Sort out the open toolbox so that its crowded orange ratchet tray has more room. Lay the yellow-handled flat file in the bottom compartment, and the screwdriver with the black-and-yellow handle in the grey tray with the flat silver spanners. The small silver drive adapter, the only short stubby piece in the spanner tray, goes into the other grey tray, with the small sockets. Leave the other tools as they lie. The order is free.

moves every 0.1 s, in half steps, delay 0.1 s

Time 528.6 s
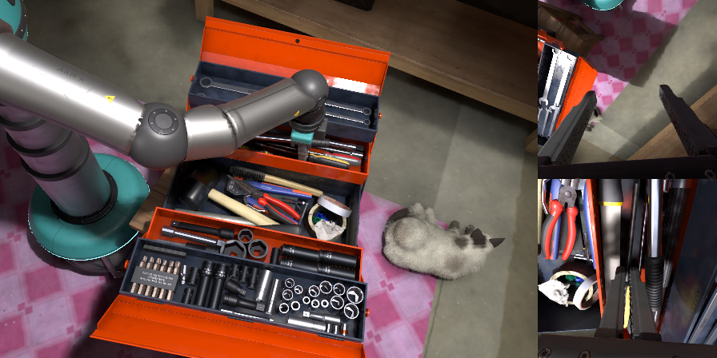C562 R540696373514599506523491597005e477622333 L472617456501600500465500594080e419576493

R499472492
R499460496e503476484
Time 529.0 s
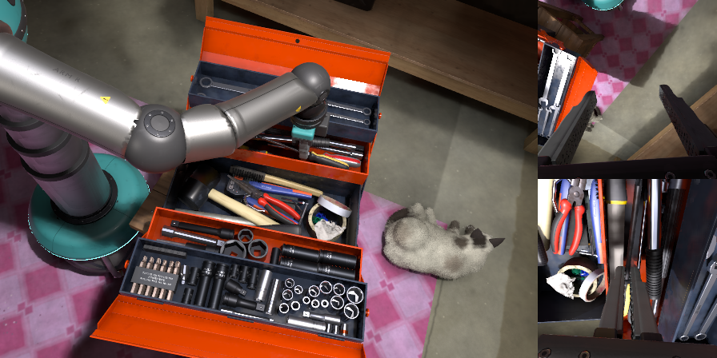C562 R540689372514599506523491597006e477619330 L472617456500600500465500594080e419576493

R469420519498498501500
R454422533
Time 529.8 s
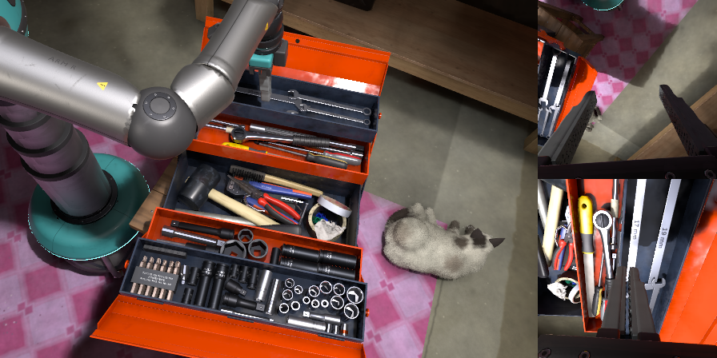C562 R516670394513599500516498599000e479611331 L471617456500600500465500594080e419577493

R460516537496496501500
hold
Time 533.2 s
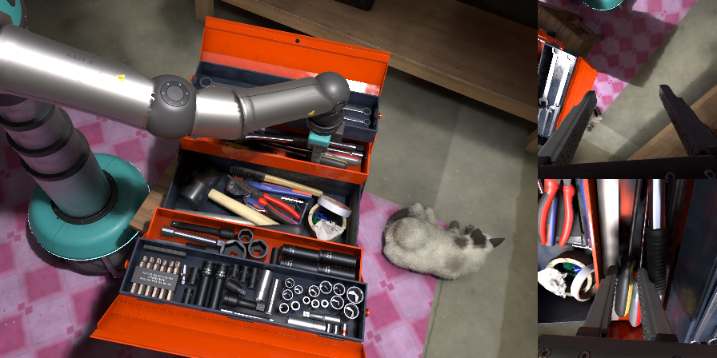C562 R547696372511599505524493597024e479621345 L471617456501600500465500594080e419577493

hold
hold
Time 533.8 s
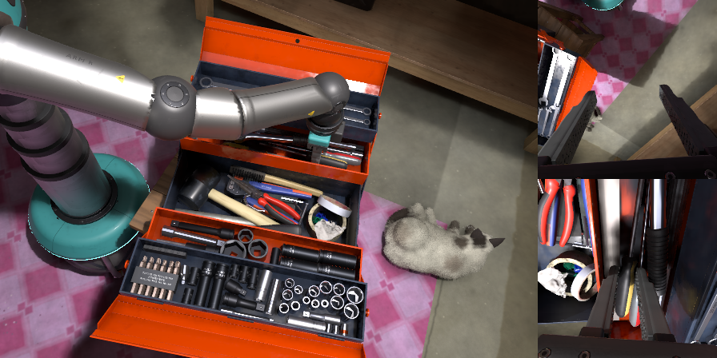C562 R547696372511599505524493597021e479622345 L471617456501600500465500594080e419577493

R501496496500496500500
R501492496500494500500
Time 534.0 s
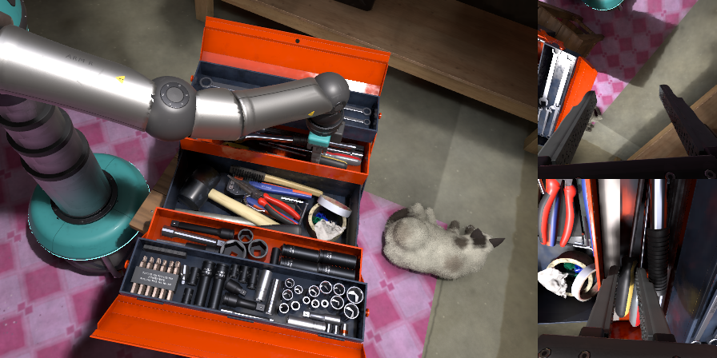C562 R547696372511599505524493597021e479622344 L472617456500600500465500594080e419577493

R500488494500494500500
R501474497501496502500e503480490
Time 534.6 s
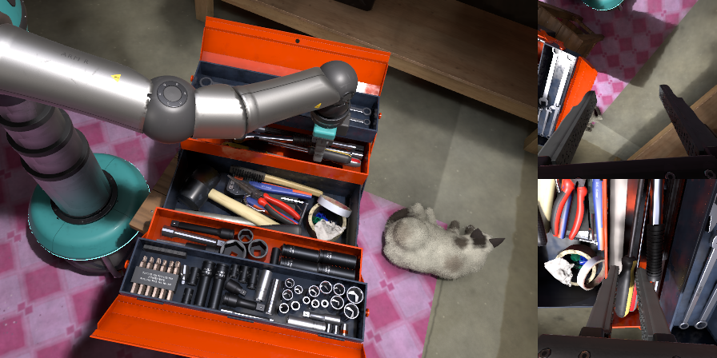C562 R547686371509599506519493598021e480617341 L471617456500600500465500594080e419577493

R496470501499498503500
R498484501
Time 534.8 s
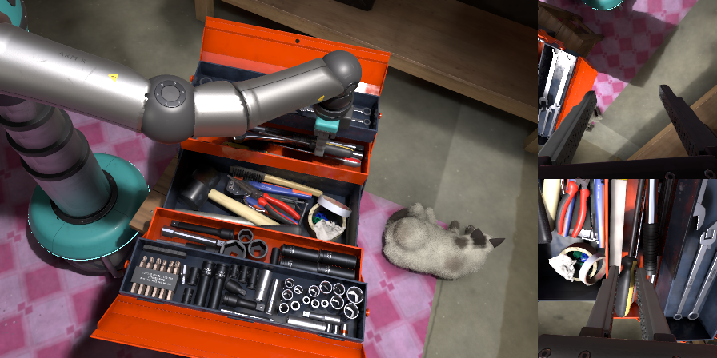C562 R546682371508600506519493598021e480615339 L471617456500600500465500594080e419577493

hold
hold
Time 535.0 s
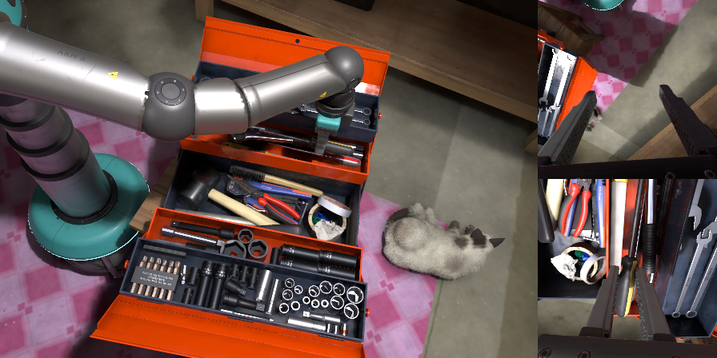C562 R546680371507600505519493598021e480614339 L472617456500600500465500594080e419577493

hold
hold
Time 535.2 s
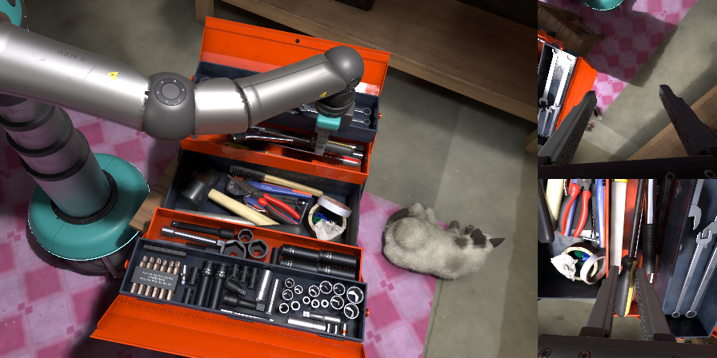C562 R546680371507600505519493598021e480614339 L472617456500600500465500594080e419577493

hold
R496488501
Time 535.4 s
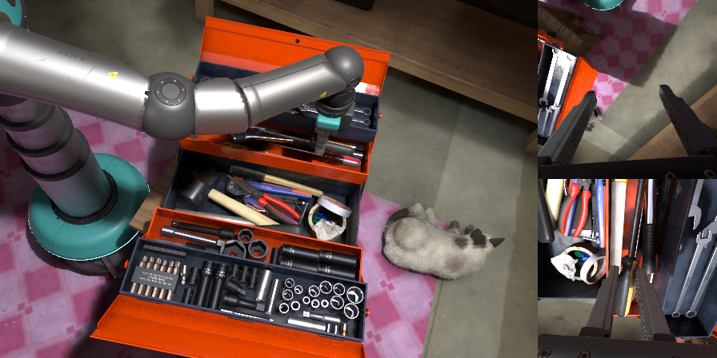C562 R546680371507600505519493598021e480614339 L472617456500600500465500594080e419577493

R489472504500498500500
R476452515498498501500
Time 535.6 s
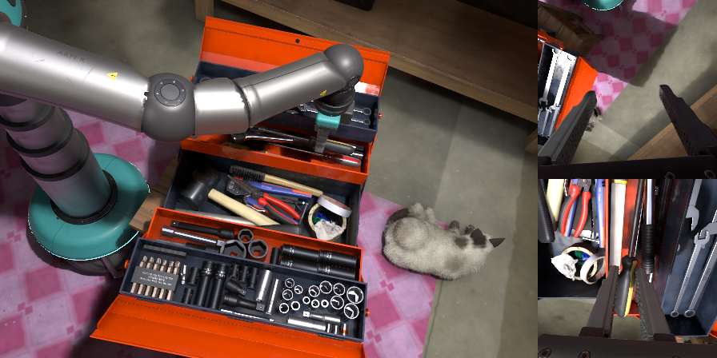C562 R545679371507600505518493598021e480613339 L472617456500600500465500594080e419577493

R460444531498496501500
R444460553497496503500
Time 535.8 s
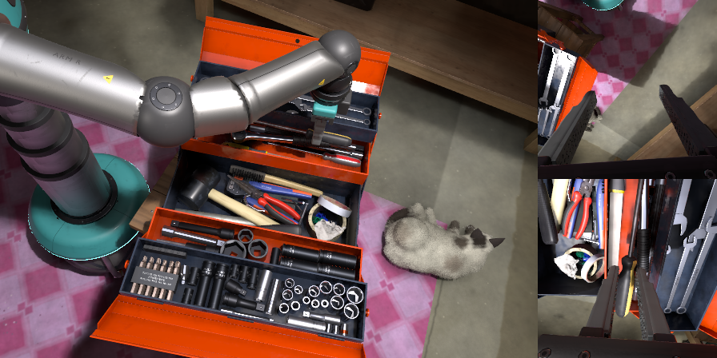C562 R542673374508600505518494598021e480612336 L472617456500600500465500594080e419577493

R431484571495494504500
R427498583495494504500e504500518
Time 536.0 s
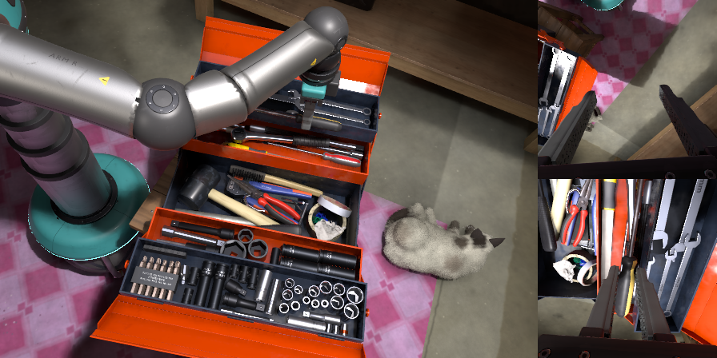C562 R536669380507600504516495599021e480610334 L471617456500600500465500594080e419577493

R428502580495494504500e504500524
R433504574497494503500e507504532
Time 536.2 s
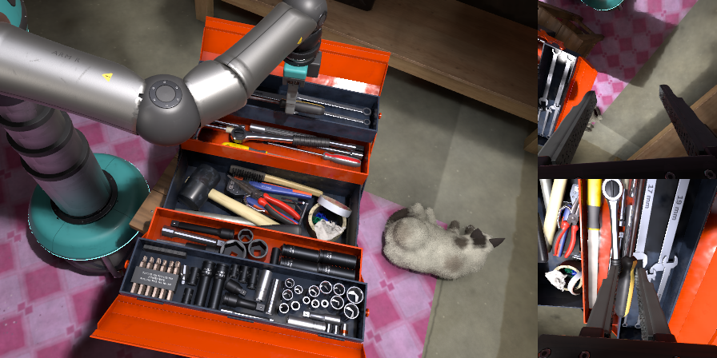C562 R530670387506600502514497599021e480611336 L472617456500600500465500594080e419577493

R441512563497496503500
R463520540
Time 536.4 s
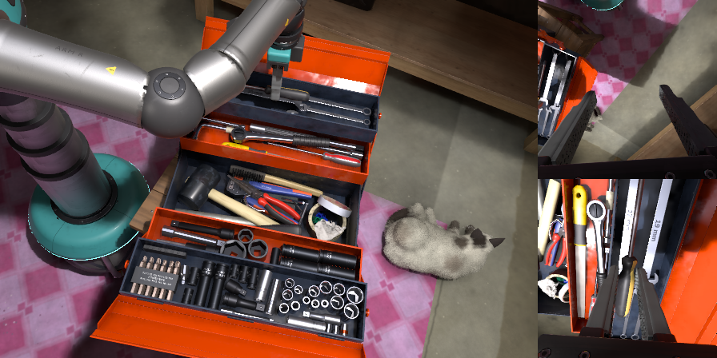C562 R521670397505600500512499599021e481611339 L471617456500600500465500594080e419577493

R485524518498498501500
R497516503
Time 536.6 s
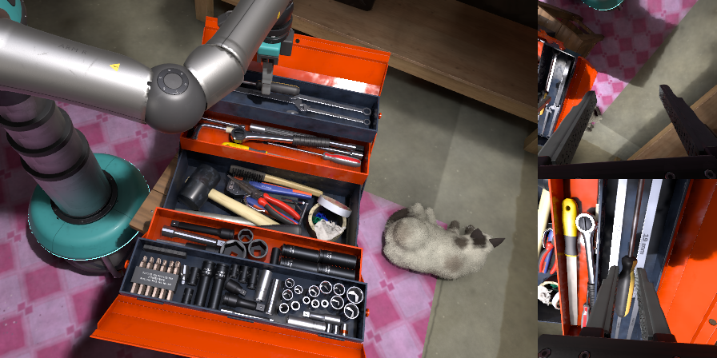C562 R518673401504600500511500599021e481612342 L471617456500600500465500594080e419577493

R500506500
hold
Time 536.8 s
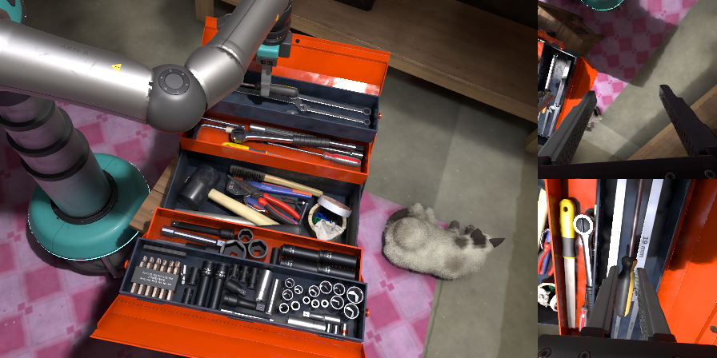C562 R518674401504600499511500599021e481613342 L472617456500600500465500594080e419577493

hold
R499512498
R499526498
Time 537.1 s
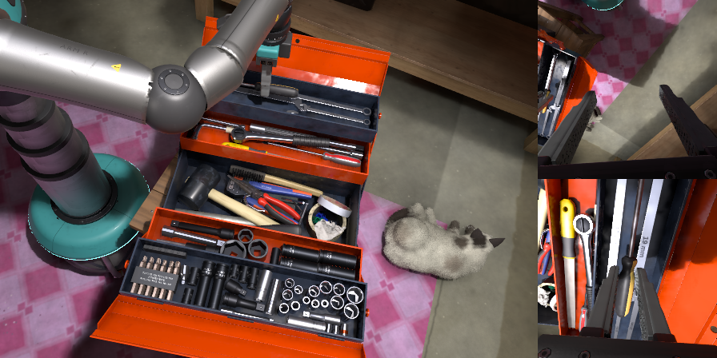C562 R518674401504600499511500599021e481613342 L472617456501600500465500594080e419577493

R497540499
R498544501502502499500
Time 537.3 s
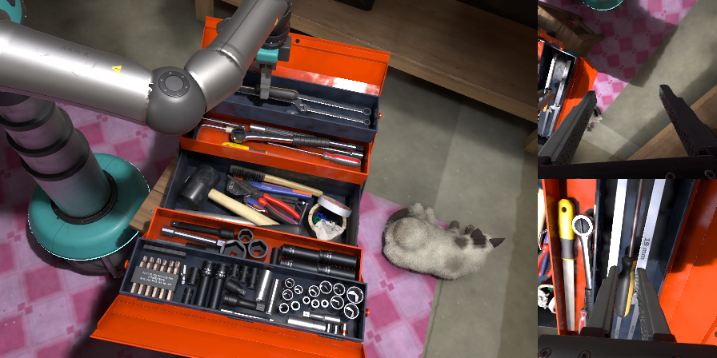C562 R517676401504600499511500599021e481615342 L471617456501600500465500594080e419577493

R498536501
R501522502500500500514
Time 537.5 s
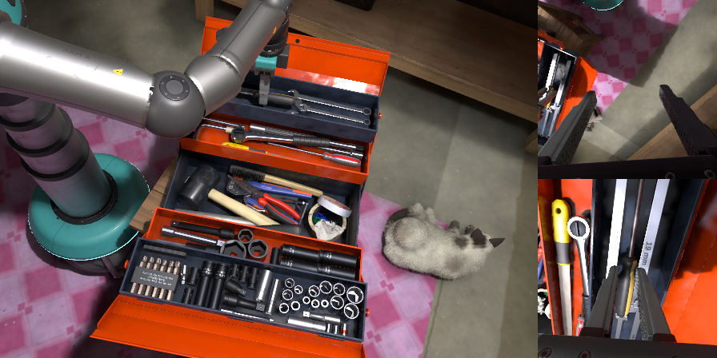C562 R517682401504600499511500599021e480617342 L472617456501600500465500594080e419577493

R501510502500500500505
R500502500500500500500
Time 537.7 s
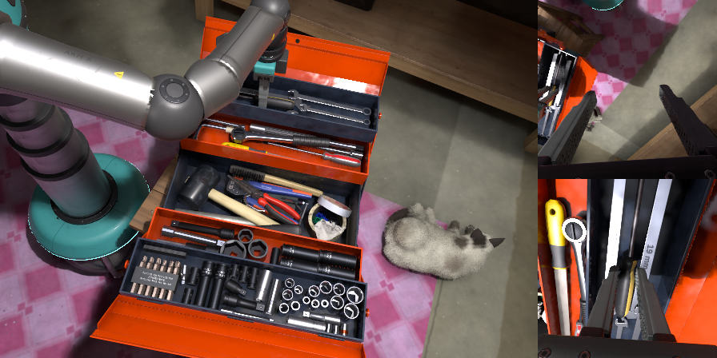C562 R517685401504600500511500599024e480618343 L472617456501600500465500594080e419577493

hold
hold
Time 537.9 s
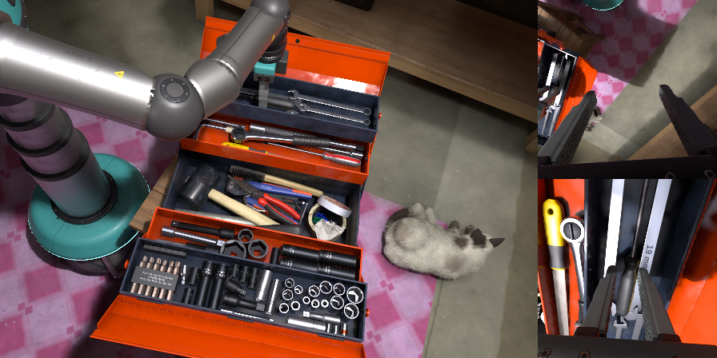C562 R517685401504600500511500599026e480619343 L472617456501600500465500594080e419577493

hold
R500488500
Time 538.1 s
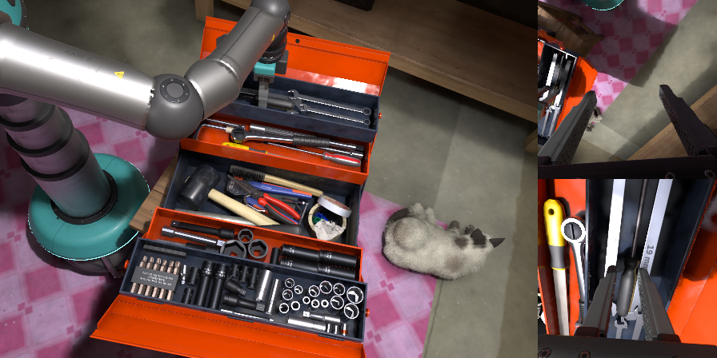C562 R517685401504600500511500599026e480619343 L471617456501600500465500594080e419577493

R499472498
R502450493501500502500
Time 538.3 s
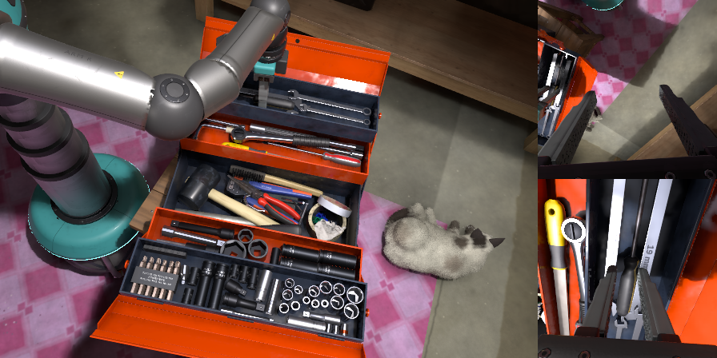C562 R517684401504600500511500599026e480618343 L472617456500600500465500594080e419577493

R506436481501500504474
R514450449499502504500
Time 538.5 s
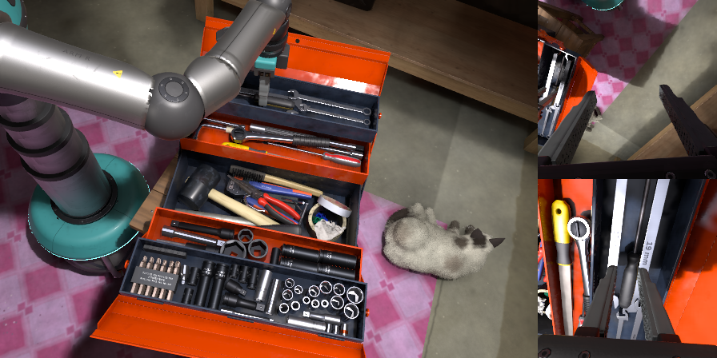C562 R517679400504600500511500599026e480616342 L471617456500600500465500594080e419577493

R519474415499506504500e489478438
R521496397501508504500
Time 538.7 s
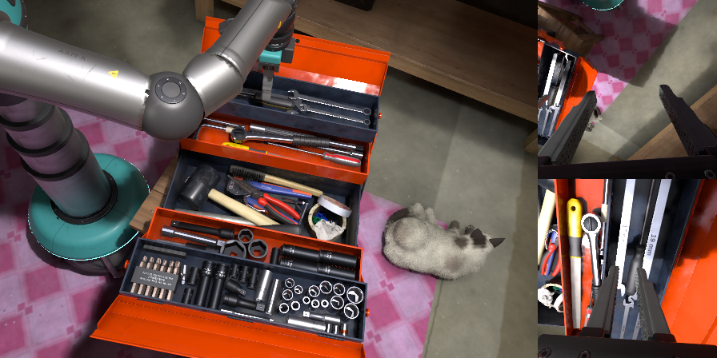C562 R519673395503600500512500599016e480613338 L471617456501600500465500594080e419577493

R523514401501506504500
R519546426500504506500
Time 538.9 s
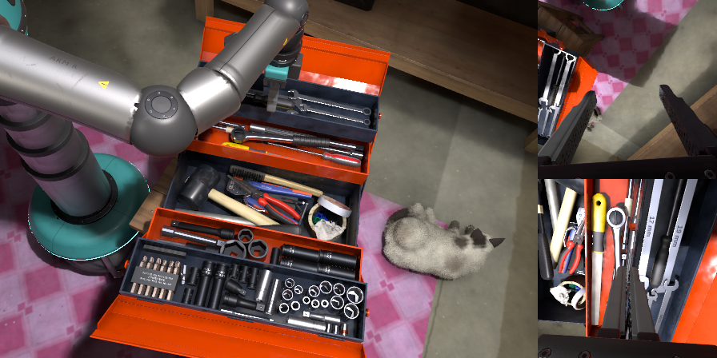C562 R521672384501600500515499599000e478612330 L472617456501600500465500594080e419576493

R515564452500504506500
R509558476
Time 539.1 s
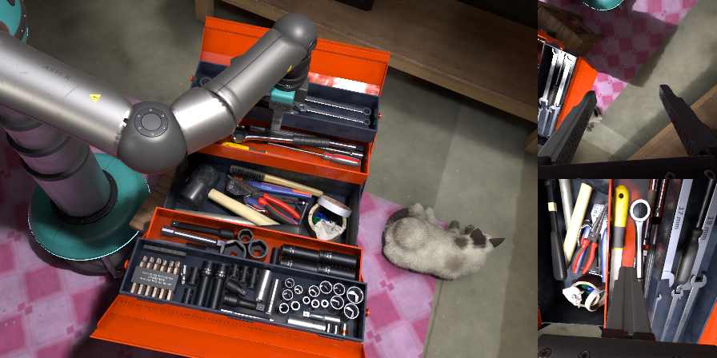C562 R523676375499600501517499599000e477613326 L471617456501600500465500594080e419576493

R503538490501500502500
R501518497
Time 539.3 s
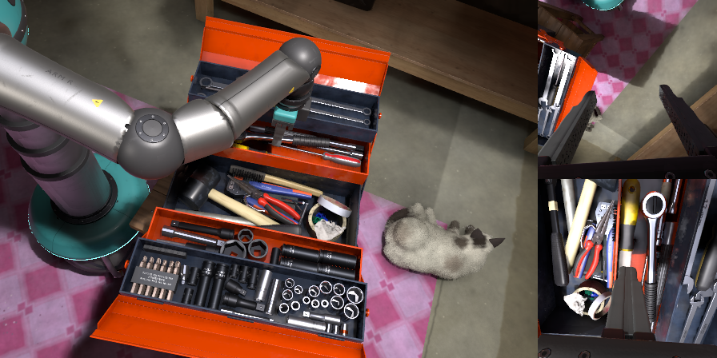C562 R524682372497600501518500598000e476616326 L472617456500600500465500594080e419577493

hold
R501500502
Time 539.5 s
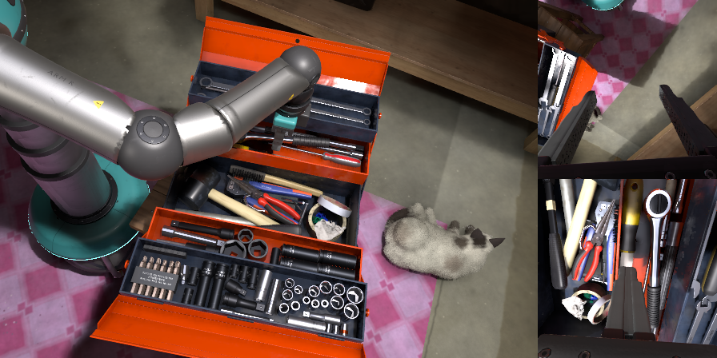C562 R524685372496600501517500598000e476617326 L471617456501600500465500594080e419576493

hold
hold
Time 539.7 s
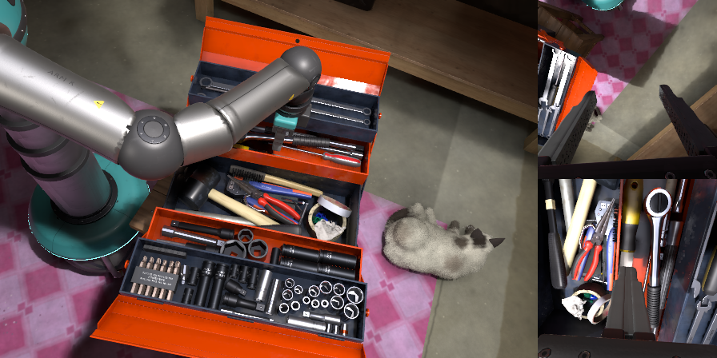C562 R524685372496600501517500598000e476617326 L472617456501600500465500594080e419576493

hold
R500510500
R498520501
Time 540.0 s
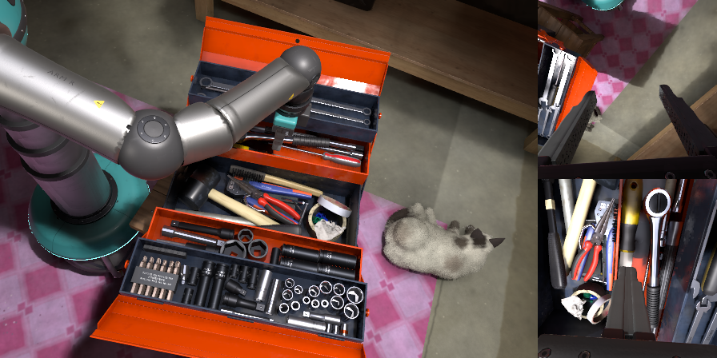C562 R524685372497600501517500599000e476617327 L472617456501600500465500594080e419576493

R497532499
R499540498
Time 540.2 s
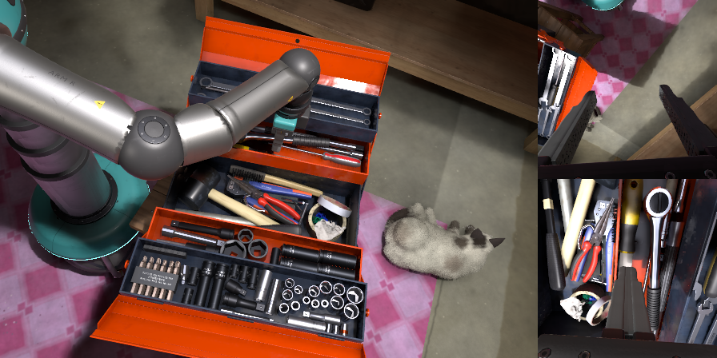C562 R524688372497600501517500599000e476618327 L471617456501600500465500594080e419576493

R500538500
R498530501
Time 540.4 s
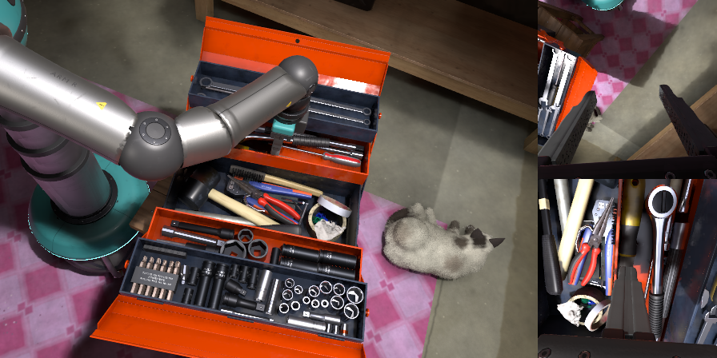C562 R524692372496600501517500598000e475619328 L471617456501600500465500594080e419576493

R500520500
R500516500
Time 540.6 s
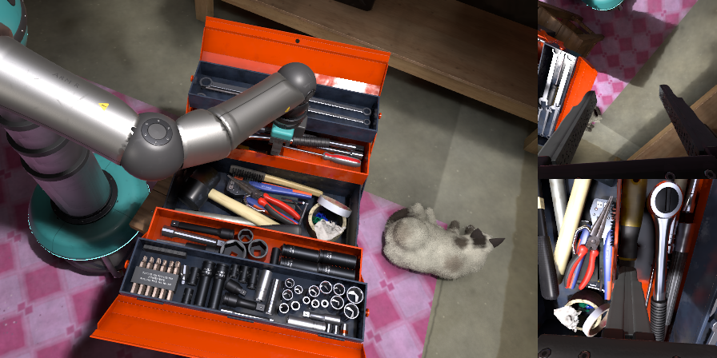C562 R524695372496600501517500598000e475621328 L472617456501600500465500594080e419576493

R502510506
R501508510500502500500
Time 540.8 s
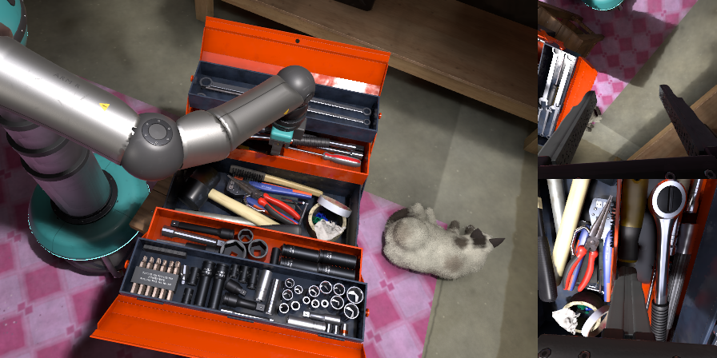C562 R524696372497600501517500599000e475622329 L471617456501600500465500594080e419576493

R501508515
R501508515500502500500
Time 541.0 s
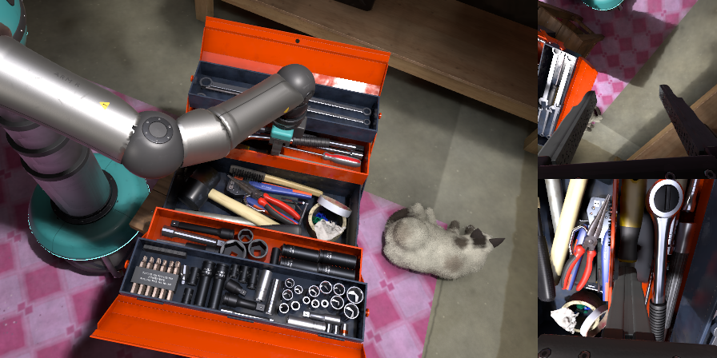C562 R524696373497600501517500598000e475622330 L471617456501600500465500594080e419576493

R501508515500504500500
R501508515
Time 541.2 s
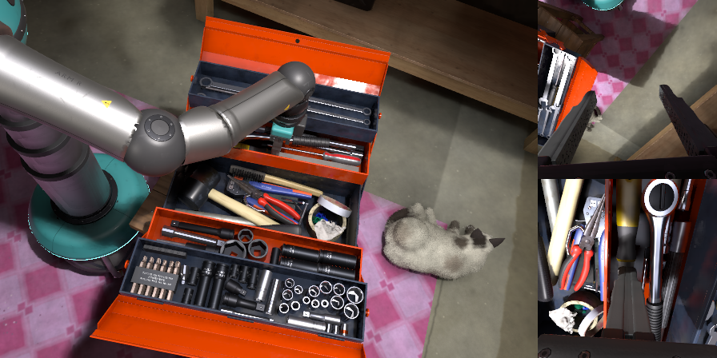C562 R524696374497600501518500598000e476622331 L471617456501600500465500594080e419576493

hold
R499508503501500502500
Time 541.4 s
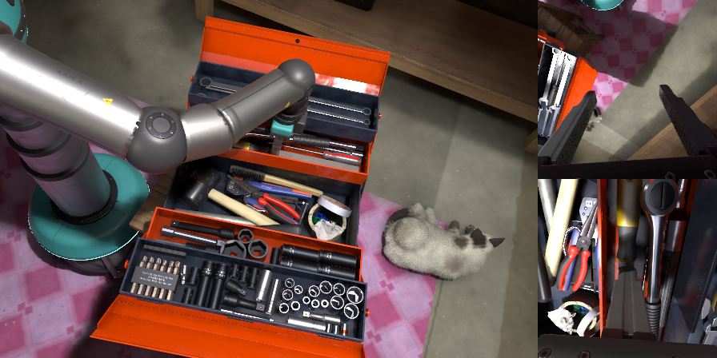C562 R525696375497600500520500598000e476622332 L471617456501600500465500594080e419576493

R499504503501498502500
R498500501e504492499
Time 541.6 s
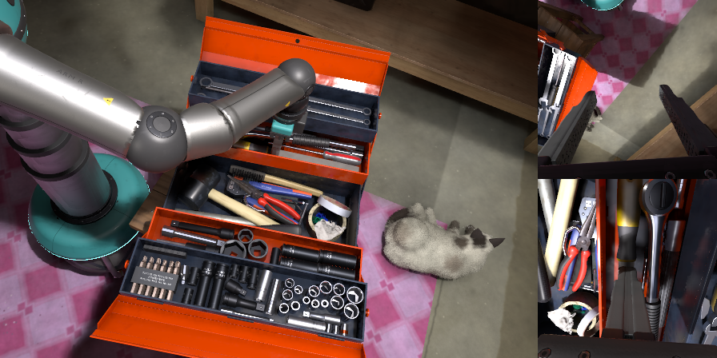C562 R525696375497600500520500598000e476622332 L471617456501600500465500594080e419576493

R498496501502496499500
R497492499502496499500
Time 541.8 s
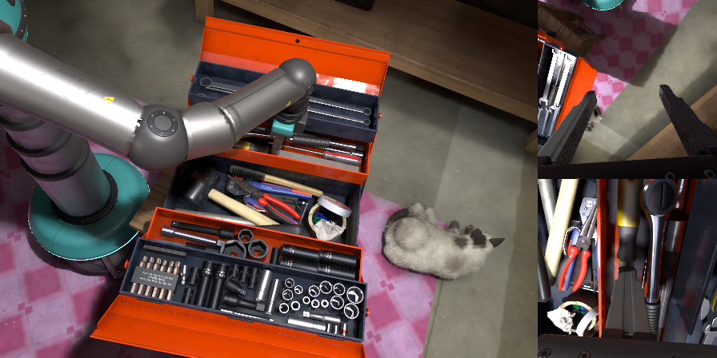C562 R525696375497600500519501598000e477621332 L472617456500600500465500594080e419577493

R499494496500496500500
R501498496499496498500
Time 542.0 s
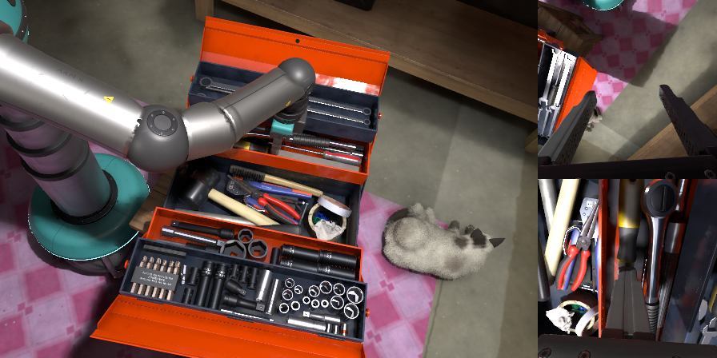C562 R524696375497600501518500598000e476621331 L471617456500600500465500594080e419577493

hold
R499498496499498498523
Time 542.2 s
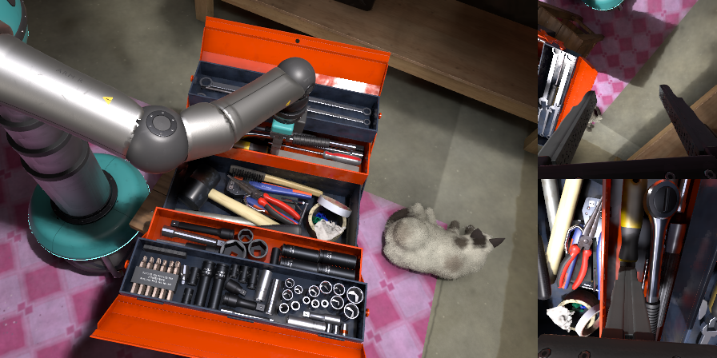C562 R524695375497600500516500599000e476620331 L471617456501600500465500594080e419577493

hold
R500500500
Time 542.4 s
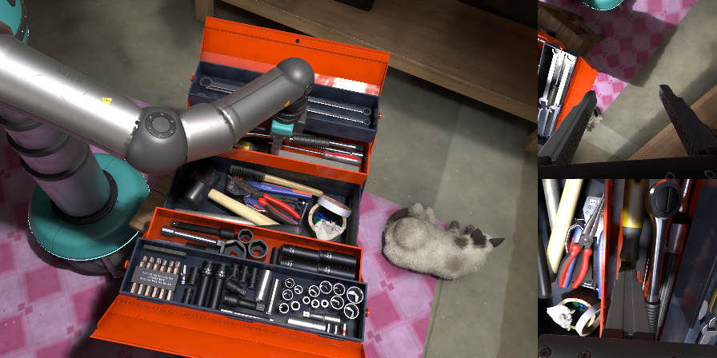C562 R524695375498600500515500599000e476620330 L472617456501600500465500594080e419577493

hold
hold
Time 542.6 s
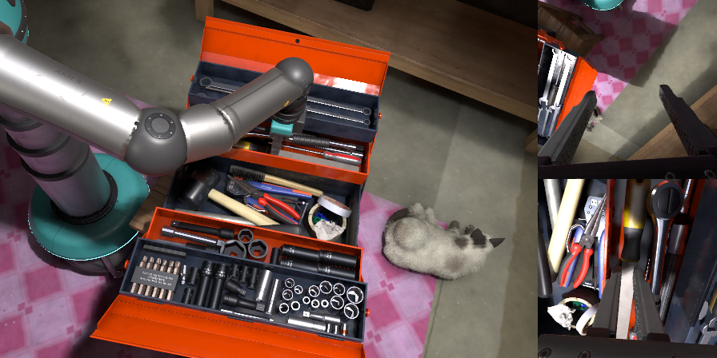C562 R524695375498600500515500599018e476620330 L471617456501600500465500594080e419577493

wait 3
R501502502
hold
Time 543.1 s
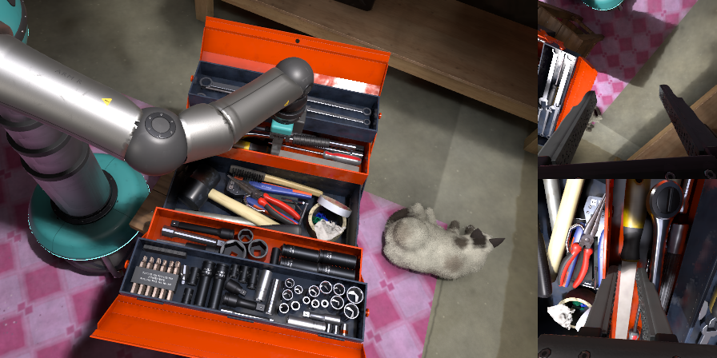C562 R524695375498600500515500599023e476620330 L472617456500600500465500594080e419577493

R501506502
R500508500
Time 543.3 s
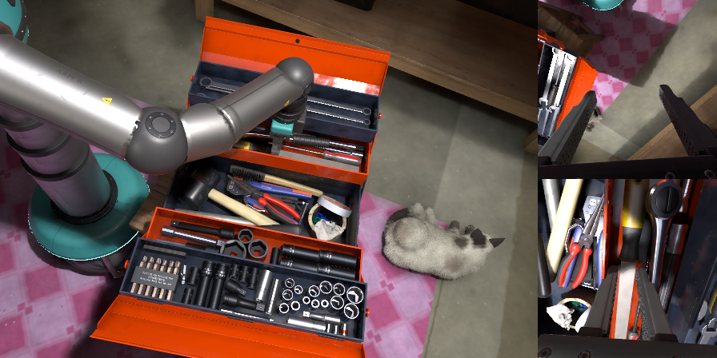C562 R524695375498600500515500599023e476620330 L472617456500600500465500594080e419577493

R500510500
R500508500
